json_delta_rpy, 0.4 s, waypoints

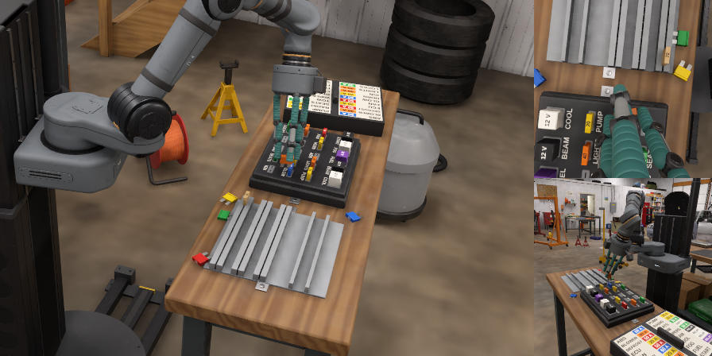R 523 71 105, 5 -42 -91, -77 -60 23, 34. Base. Camera 499 -1274 927, -1 83 -55, 99 8 11

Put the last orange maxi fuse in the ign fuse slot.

{"arm": {"position": {"x": -16.0, "y": 17.4, "z": -1.2}, "rotation": {"roll": 3.0, "pitch": -2.1, "yaw": 36.7}, "grip": 0.20}}
